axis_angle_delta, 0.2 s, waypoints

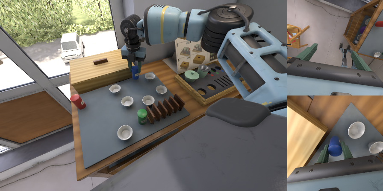R 626 -233 86, -1 0 -100, -69 -73 1, 38. L 445 380 292, 0 0 -100, 0 -100 0, 110. Base. Head -30 51. Camera 195 -38 441, 55 -32 -78, -50 -87 0

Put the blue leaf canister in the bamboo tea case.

right position: -1.0 -2.8 3.9; rotation: -0.50 0.20 -0.85 0.5; gripper: 0.0
left position: 0.0 0.0 0.0
base: 0.0 0.0 0.0
head: 0.5 0.0
